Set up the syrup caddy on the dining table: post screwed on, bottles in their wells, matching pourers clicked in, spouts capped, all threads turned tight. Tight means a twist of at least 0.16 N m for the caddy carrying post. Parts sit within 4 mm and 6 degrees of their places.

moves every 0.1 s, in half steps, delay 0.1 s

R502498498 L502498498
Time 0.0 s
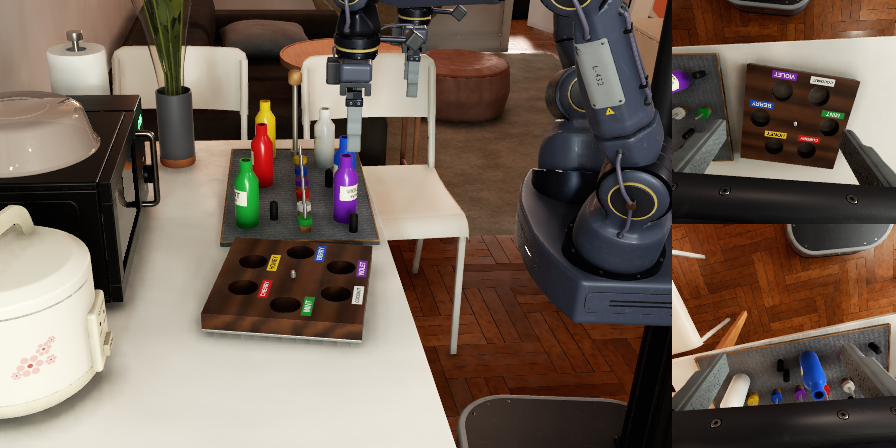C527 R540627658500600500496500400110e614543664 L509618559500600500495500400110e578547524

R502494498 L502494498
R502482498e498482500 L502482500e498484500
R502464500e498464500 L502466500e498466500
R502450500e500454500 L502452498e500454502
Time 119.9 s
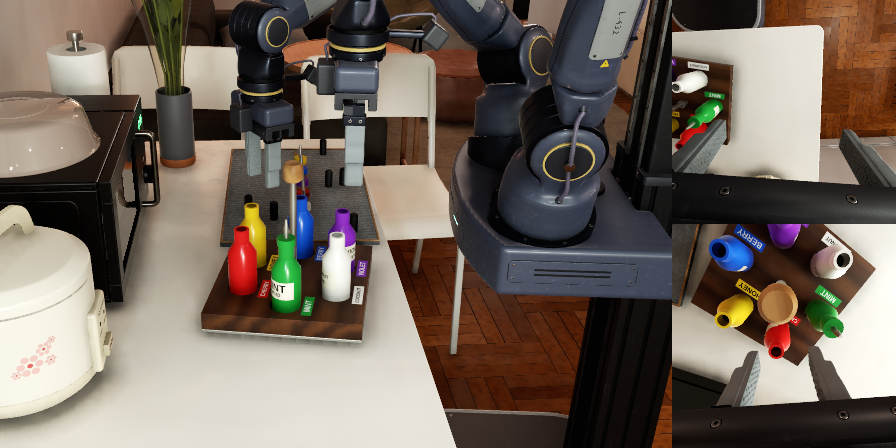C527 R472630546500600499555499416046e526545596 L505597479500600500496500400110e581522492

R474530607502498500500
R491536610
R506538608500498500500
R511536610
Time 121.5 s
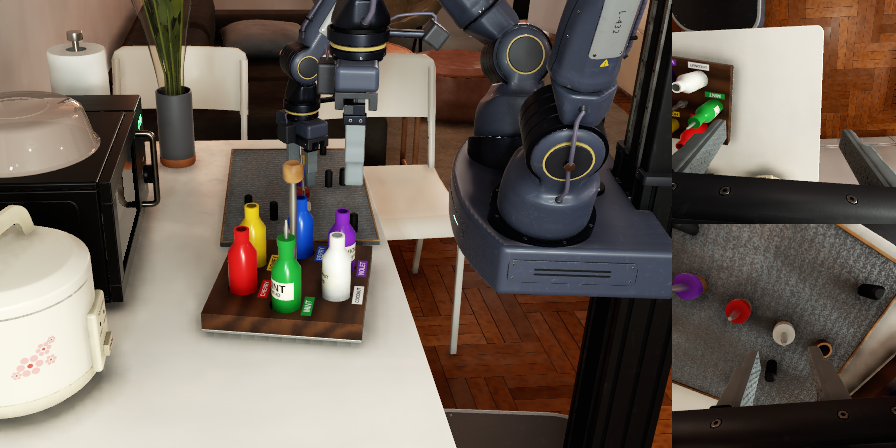C527 R486664623500600499559499419046e527541639 L505597479500600500496500400110e581522492

R504506503500500500500
hold
hold
hold
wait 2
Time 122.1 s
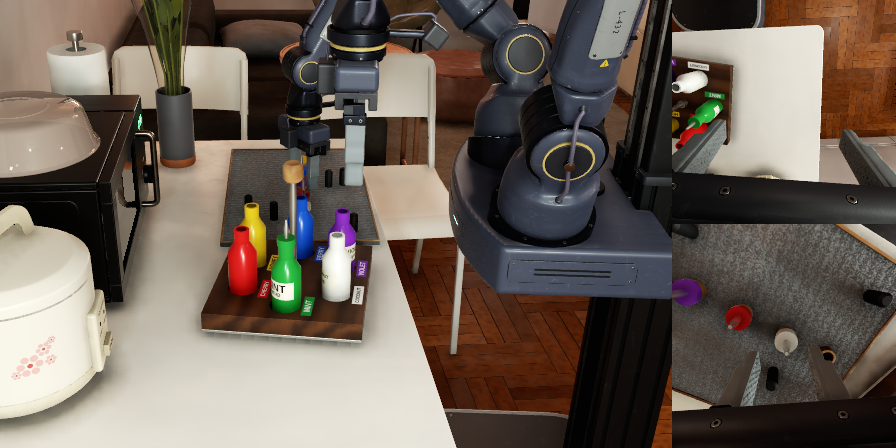C527 R487667624500600500559500419046e526542639 L505597479500600500496500400110e581522492

R502500498
hold
R502500500
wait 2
R502520498
R502540498
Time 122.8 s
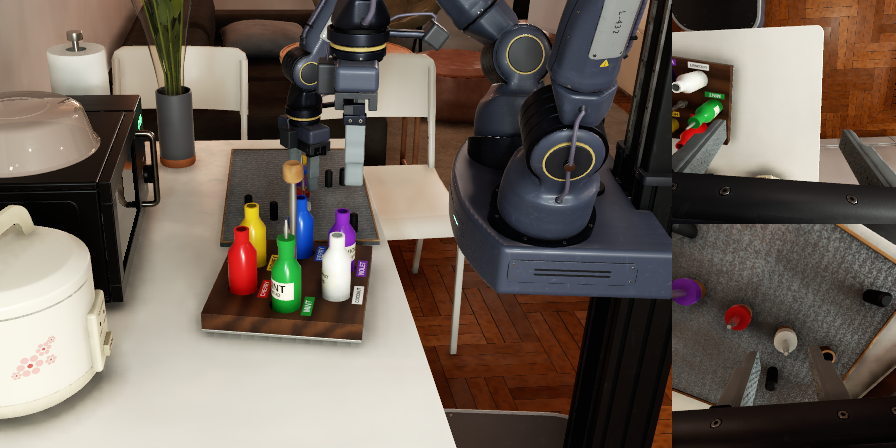C527 R487667624500600500559500419046e526542639 L505597479500600500496500400110e581522492

R502548498
R502544500
R502534500
R502520500500500502460
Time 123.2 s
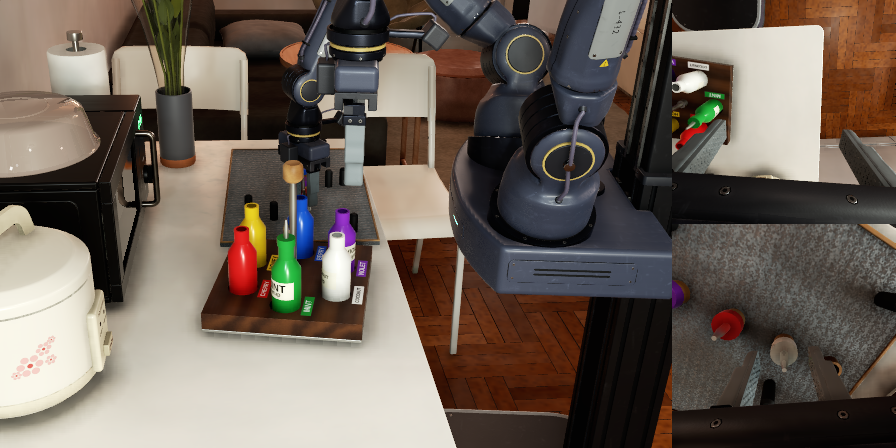C527 R487676623500600500559500419046e520548637 L505597479500600500496500400110e581522492

R502510500500500502460
R502504500500500500460
hold
hold
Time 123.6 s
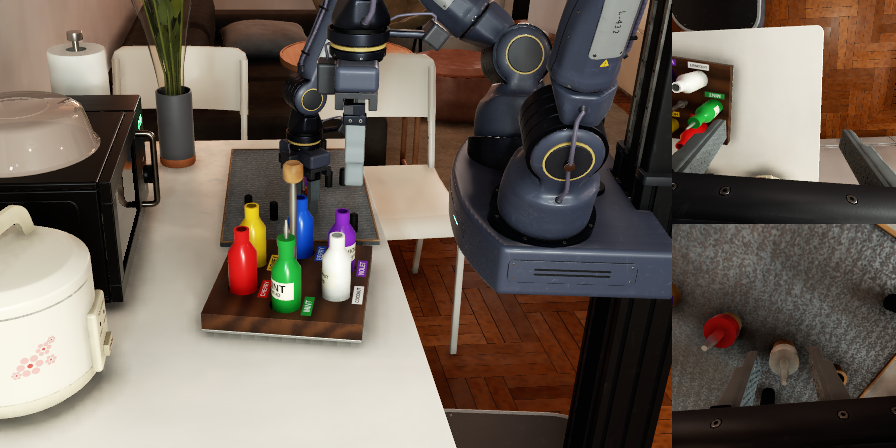C527 R487680623500600500559500419046e518550637 L506597479500600500496500400110e581522492

R502500500500500500466
hold
hold
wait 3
R500480500
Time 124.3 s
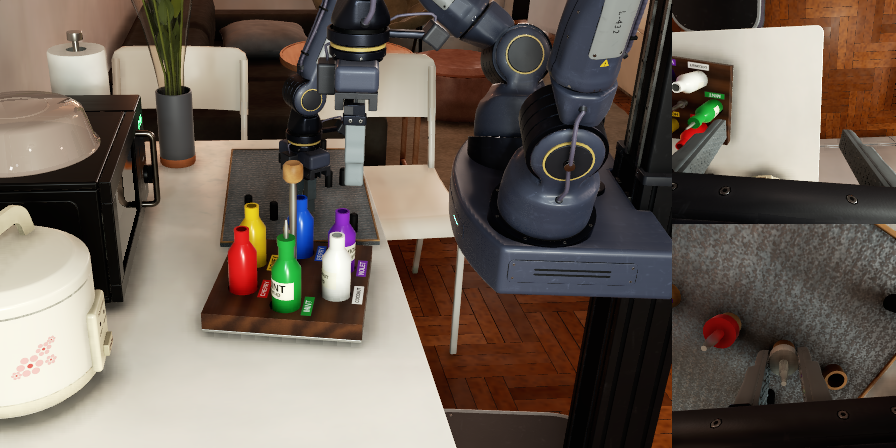C527 R487680623500600500559500419026e518550637 L505597479500600500496500400110e581522492

R502458498
R504434486500502502500
R508424473500504500500
R513422449500508500500
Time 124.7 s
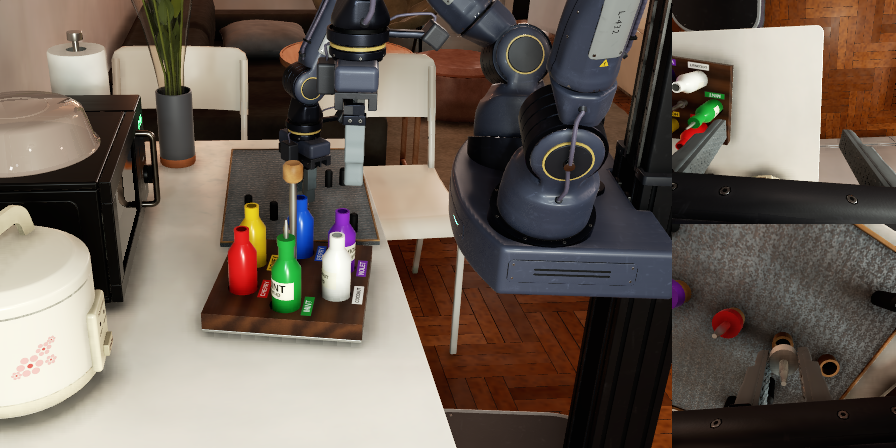C527 R487672622500600500559500419026e523545637 L505597479500600500496500400110e581522492

R518426428500510500500
R520432414500512500500
R518438408500514498500
R521446406500514498500
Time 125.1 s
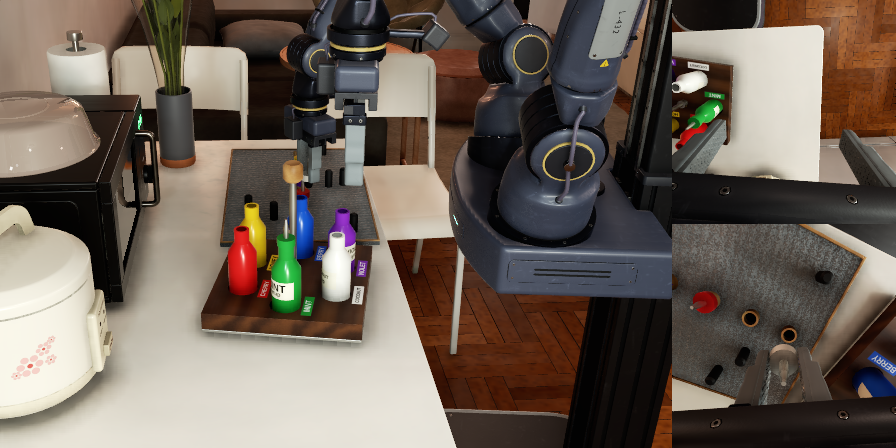C527 R490656608499600500553500415026e532535631 L506597479500600500496500400110e581522492

R521450402500514500500
R521454402498512500500
R521456400498512500500
R519456402500512500500
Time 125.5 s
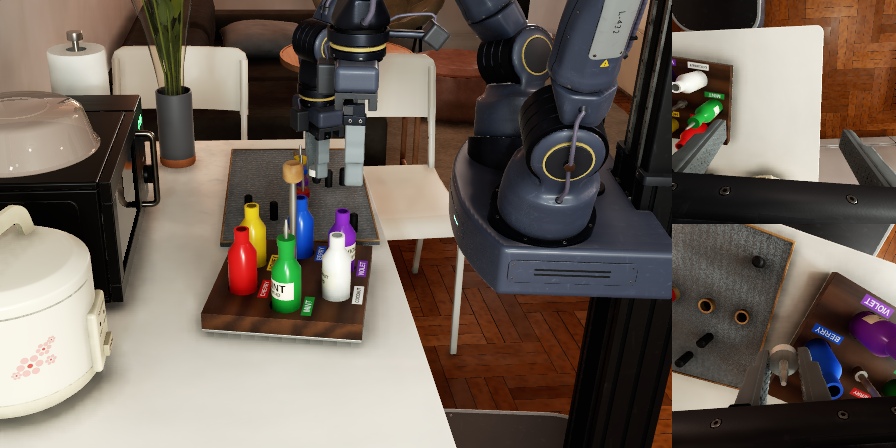C527 R494646588500600500544500410026e538530621 L505597479500600500496500400110e581522492

R519454402500514500500
R519456402500514500500
R519462400498512500500
R520472394498512500500
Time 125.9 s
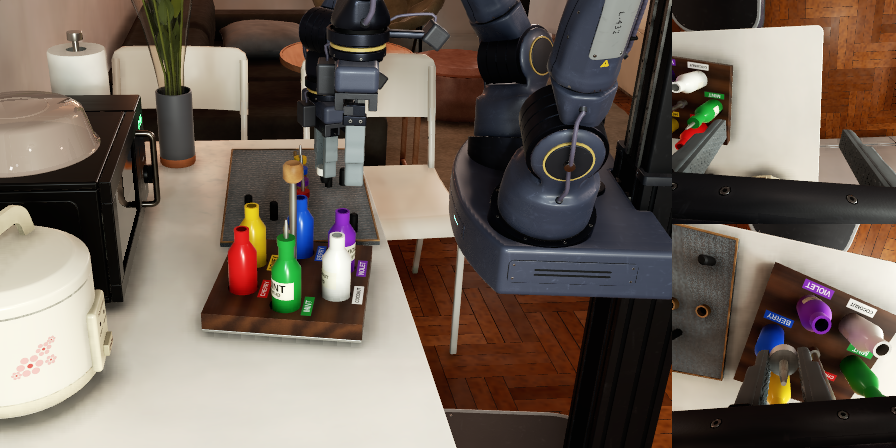C527 R498636567500600500535500406026e541529610 L505597479500600500496500400110e581522492

R518486395500512500500
R515510405500510500500
R513532419498508502500
R509542449
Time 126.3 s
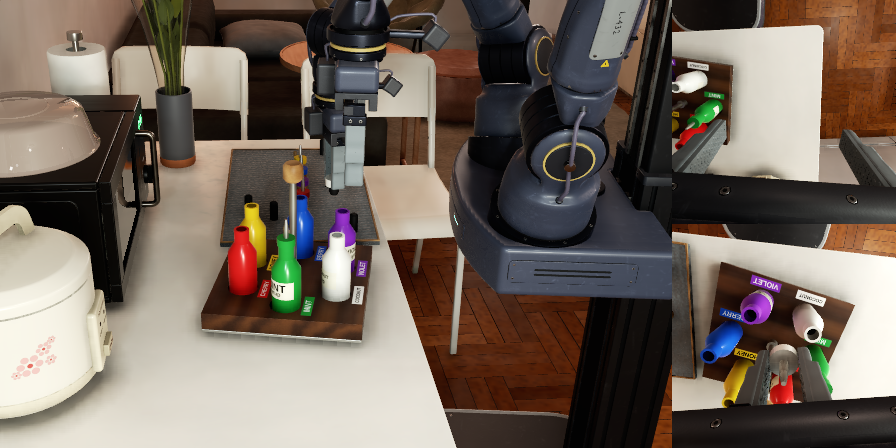C527 R501633547500600501528501404026e542532596 L505597478500600500496500400110e581522492

R505534480
R503520496500500500500
hold
R502500502
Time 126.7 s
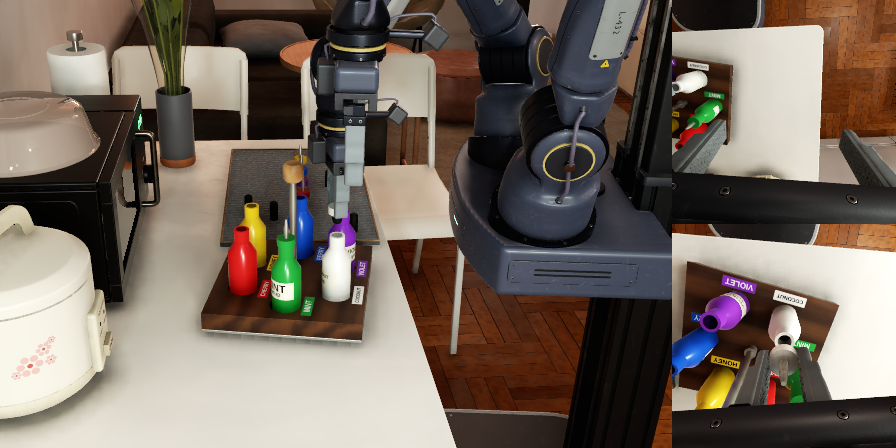C527 R502641538500600500525500403026e540536589 L505597479500600500496500400110e581522492

hold
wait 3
R501498504
hold
hold
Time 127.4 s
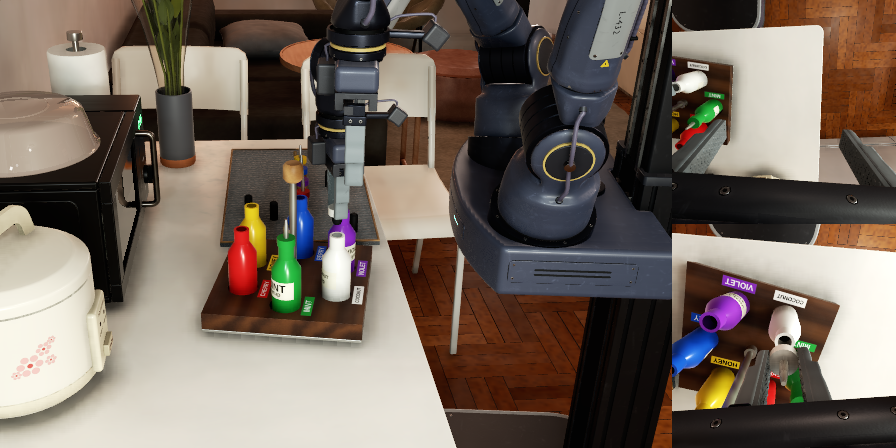C527 R502641538500600500525500403026e540537589 L505597478500600500496500400110e581522492

hold
R502508500
R504520499
R504528499
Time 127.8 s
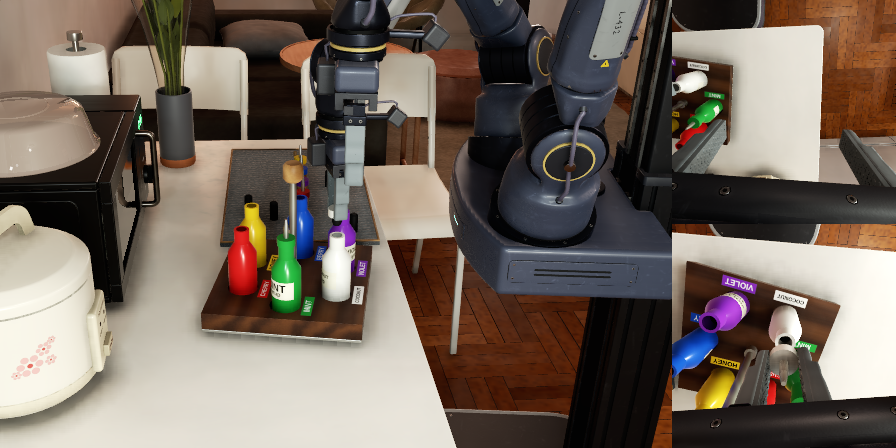C527 R502642538500600500525500403026e539537589 L505597479500600500496500400110e581522492

R502526500
R502524502
R502522502
R502518500
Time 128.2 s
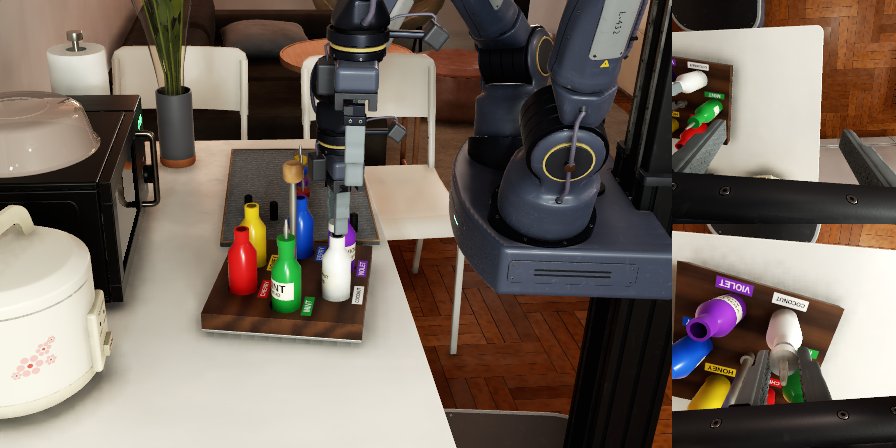C527 R502648538500600500525500403026e538539587 L505597479500600500496500400110e581522492

R502514502
R502512502
R502518502
R502524502
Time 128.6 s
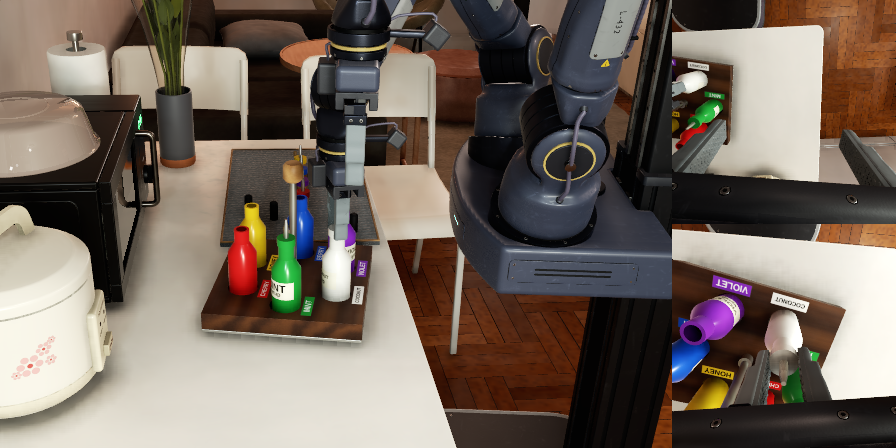C527 R502650537500600500525500403026e537540586 L506597479500600500496500400110e581522492

R502528502
hold
hold
hold
R502508502
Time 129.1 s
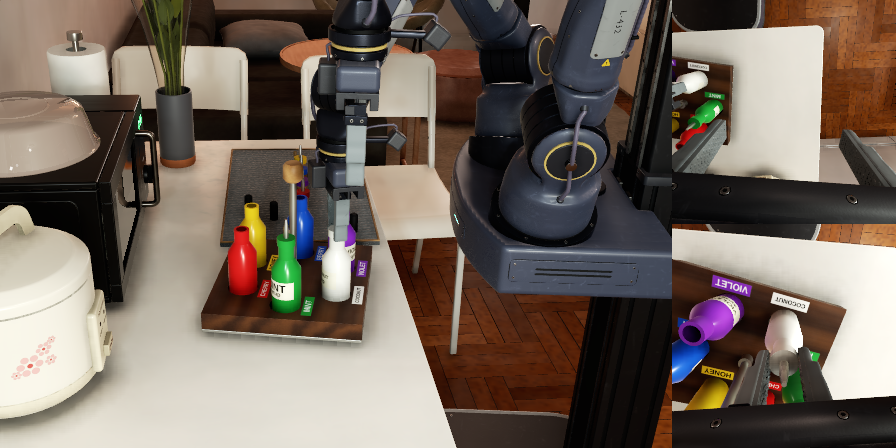C527 R502650537499600500525500403026e537541586 L506597479500600500496500400110e581522492

R504492503
R502488502
hold
hold
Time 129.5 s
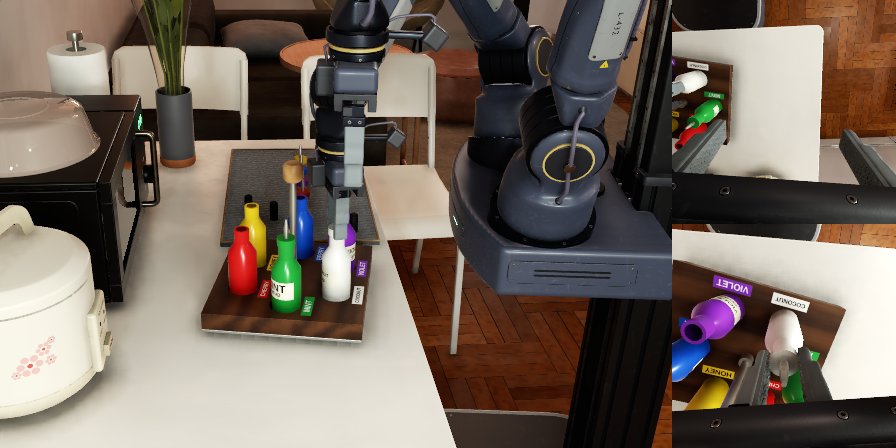C527 R502650537500600500525500403026e537540586 L505597478500600500496500400110e581522492

hold
hold
R502502500
R502504500500500500514
R502504502
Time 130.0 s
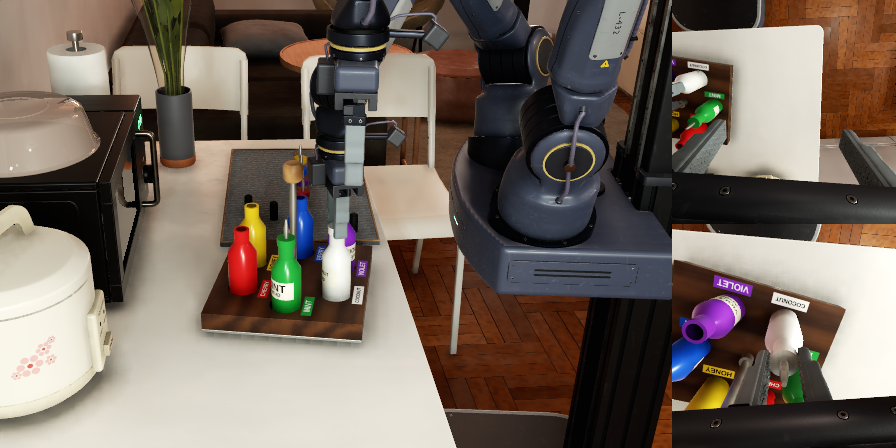C527 R502649537500600500525500403026e537540586 L505597478500600500496500400110e581522492

R502500502
hold
hold
hold
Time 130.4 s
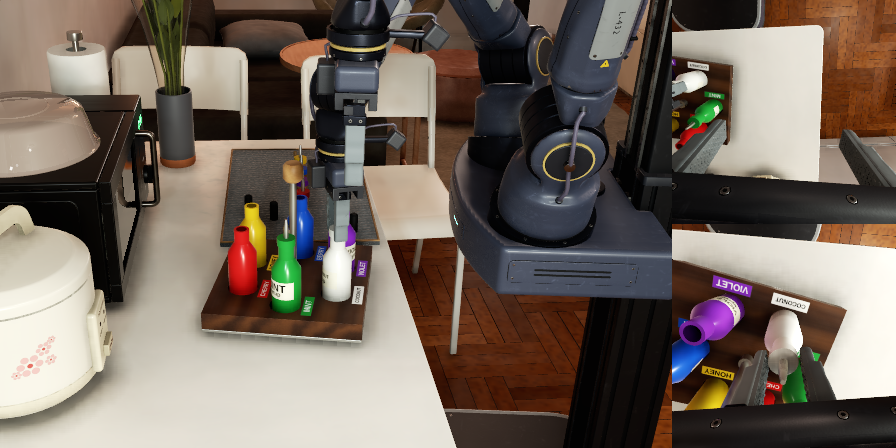C527 R502650537500600500525500403038e537540586 L505597479500600500496500400110e581522492

R502496502
R502478502
R501456504
R500430512
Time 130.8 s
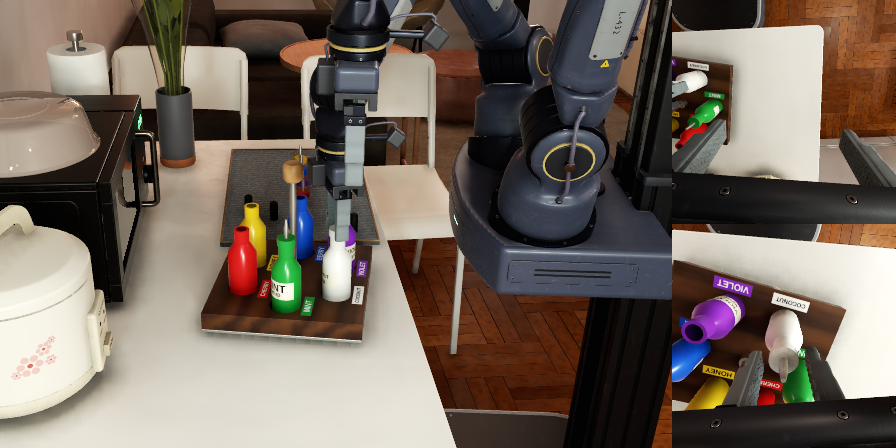C527 R502649538500600500525500403040e537540586 L505597478500600500496500400110e581522492

R498420528500502500506
R492434559500504500500
R484460589500506500500
R482488607500506500500
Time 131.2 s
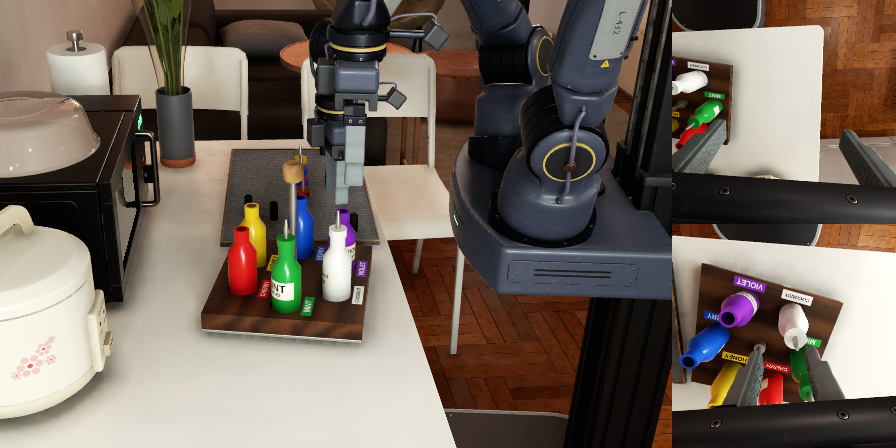C527 R501634543500600500524500403040e542533595 L506597478500600500496500400110e581522492

R481508610500506500500
R483520613500506500500
R483526613500506500500
R481532612500506500500
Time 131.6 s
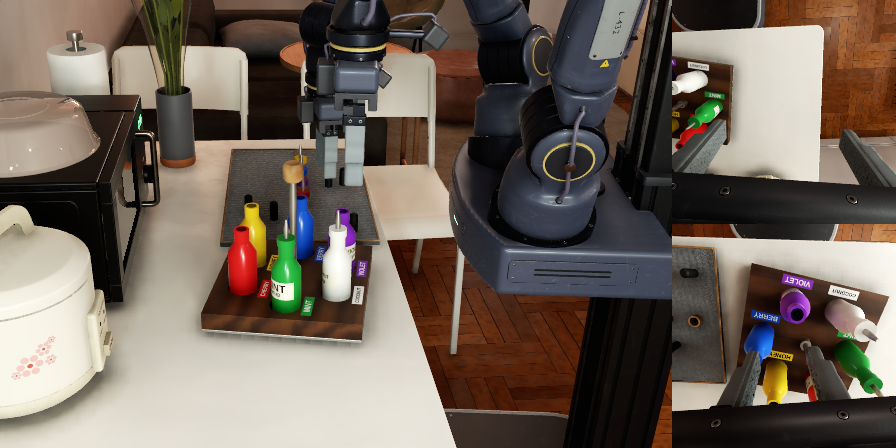C527 R498634563500600500520500402046e542528609 L505597479500600500496500400110e581522492

R483534609500506500500
R483534611500506500500
R484532607500506500500
R483532609502508500500
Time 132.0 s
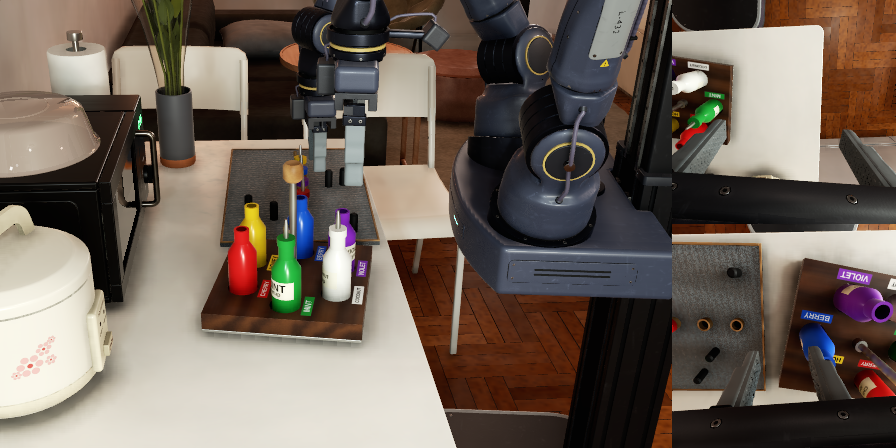C527 R493642589500600499516499401046e540529620 L505597479500600500496500400110e581522492

R483532609502506500500
R483532611500506500500
R485534609500506500500
R488540607500506502500
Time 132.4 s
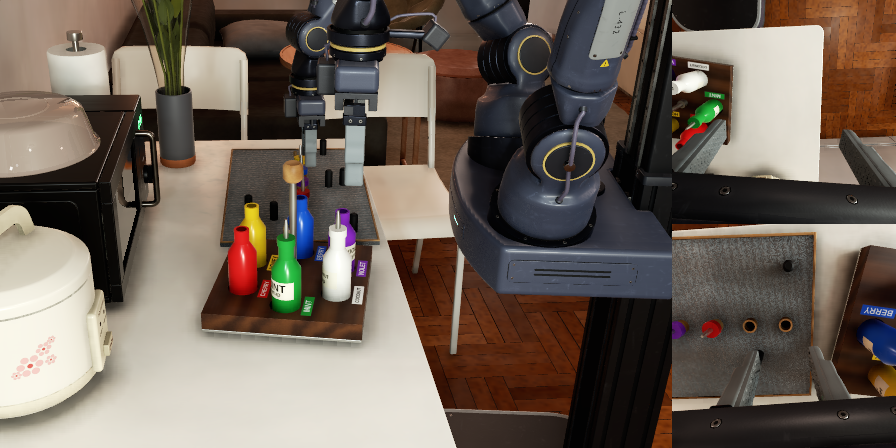C527 R489649612500600500511500401046e537531630 L505597479500600500496500400110e581522492

R488546603500506502500
R492554592502506500500
R494558578502504500500
R498552548
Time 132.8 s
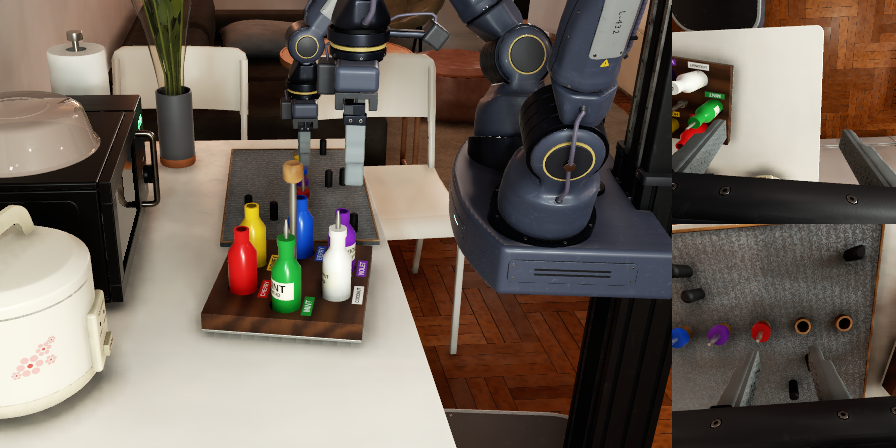C527 R487659633500600500506500400046e533537640 L506597479500600500496500400110e581522492

R499538522
R501520506
hold
hold
